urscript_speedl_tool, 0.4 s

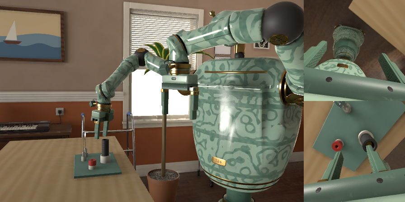R -233 281 1166, -11 99 5, 45 0 89, 50. L 84 115 784, 0 100 0, -64 0 77, 110. Base. Camera 432, 0 10 99, 100 -2 0

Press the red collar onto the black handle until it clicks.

speedl(in_tool([-0.016, -0.132, 0.115, -0.04, -0.23, 0.53]), a=5) # right
rq_move(130) # right
speedl(in_tool([0.000, 0.000, 0.000, 0.00, 0.00, 0.00]), a=5) # left
rq_move(0) # left
set_base([0.000, 0.000, 0.000])
